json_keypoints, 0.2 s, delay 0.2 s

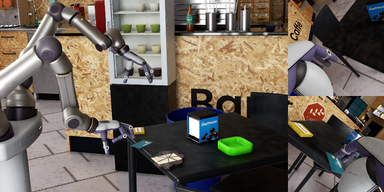R 539 -96 760, 35 22 -91, 79 46 41, 106, tips 22 -11 136, 28 115 137, 6 116 138, -11 31 90. L 582 304 942, 0 0 -100, -100 0 0, 106, tips 17 12 136, 28 -115 137, 5 -116 138, -18 -116 134. Camera 844 -1877 1434, -10 96 -25, 99 10 -4
{"right": {"points": [496.6, -122.2, 869.3, 489.5, -124.9, 734.1, 588.3, -67.3, 786.0], "thumb": [21.9, -11.4, 136.2], "index": [28.4, 114.9, 137.1], "middle": [5.5, 116.0, 137.9], "ring": [-10.9, 31.3, 90.1]}, "left": {"points": [582.1, 304.2, 1061.8, 519.3, 304.1, 941.8, 644.9, 304.1, 941.8], "thumb": [16.5, 12.1, 135.8], "index": [28.4, -114.9, 137.3], "middle": [5.5, -115.6, 137.8], "ring": [-17.6, -116.1, 133.8]}}

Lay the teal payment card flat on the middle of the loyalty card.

{"right": {"points": [501.1, -138.5, 865.8, 514.7, -123.4, 737.1, 585.2, -73.2, 790.6], "thumb": [16.5, 1.5, 136.8], "index": [26.7, 96.1, 138.1], "middle": [5.5, 99.0, 138.0], "ring": [-11.0, 30.3, 87.9]}}
